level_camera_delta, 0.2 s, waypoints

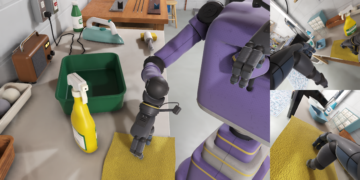R 35 572 476, -1 100 -2, -54 -2 -84, 46, tips 17 10 105, 26 72 106, 7 72 106. L 261 251 427, 0 100 0, 72 0 69, 83, tips 17 11 104, 26 -92 107, 7 -92 107. Camera 591, 1 58 81, 100 -1 0

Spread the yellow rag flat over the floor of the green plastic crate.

R503500504500511500502t501498500i500500500m500500500 L500500500
